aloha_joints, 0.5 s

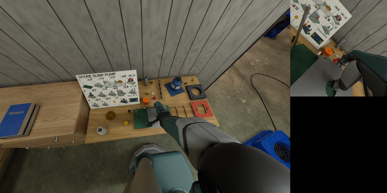R joints -88 26 135 -23 -3, 63 469 958, 3 10 -99, 0 100 10, 49, tips 14 13 124, 23 76 125, 6 76 125. Torso joints 703. Base. Head 83 62. Camera -52 238 1635, 6 47 -88, 99 -12 0
[-1.535, 0.447, 2.352, -0.403, -0.046, 0.51, 0.014, 0.013, 0.124, 0.023, 0.076, 0.125, 0.006, 0.076, 0.125, 0.703, 0.000, 0.000, 0.000, 1.451, 1.081]

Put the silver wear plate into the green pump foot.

[-1.584, 0.504, 2.258, -0.361, 0.041, 0.35, 0.016, 0.049, 0.115, 0.022, 0.058, 0.121, 0.005, 0.060, 0.120, 0.703, 0.000, 0.000, -0.001, 1.450, 1.081]
